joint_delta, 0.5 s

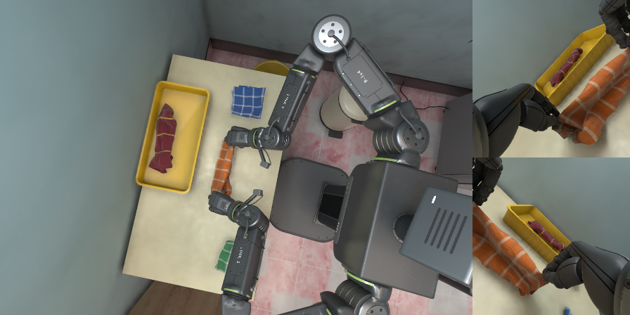R joints 96 45 -117 129 28 -67 97, 488 -117 91, 18 2 -98, 98 11 18, 0, tips 14 36 104, 18 43 106, 6 41 105, -10 38 102, -23 40 92. L joints 104 32 -124 126 32 -68 109, 487 71 92, 17 -2 -98, -98 11 -18, 0, tips 11 -36 104, 18 -44 106, 2 -43 106, -11 -38 102, -23 -40 92. Torso joints 661. Base. Camera 443 -5 995, 2 -7 -100, -96 -27 0

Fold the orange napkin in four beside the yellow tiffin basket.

R444504478543405453555500t503528484i498483492m499492496r500500500l500500500 L456486469541417442567500t506471484i498517492m502510495r500500500l500499500 T499 B500500500
